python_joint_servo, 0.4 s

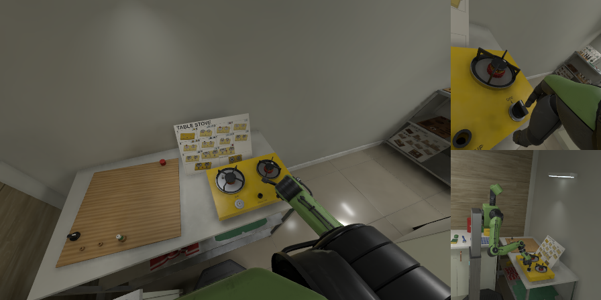R joints -18 38 124 -90 75, 355 -377 965, 0 0 -100, 54 -84 0, 32, tips 15 14 125, 15 79 125, 7 44 74, -10 40 66. Torso joints 860. Base. Head -18 48. Camera 125 -25 1614, 64 -21 -74, -31 -95 0
arm.servo_j([-0.319, 0.660, 2.160, -1.568, 1.302])
arm.gripper.move(0.032)
arm.move_thumb(0.015, 0.014, 0.125)
arm.move_index(0.015, 0.079, 0.125)
arm.move_middle(0.007, 0.044, 0.074)
arm.move_ring(-0.010, 0.040, 0.066)
torso.move(0.860)
base.move(0.000, 0.000, 0.000)
head.move(-0.315, 0.838)

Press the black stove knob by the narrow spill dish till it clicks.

arm.servo_j([-0.341, 0.655, 2.143, -1.506, 1.272])
arm.move_index(0.015, 0.080, 0.125)
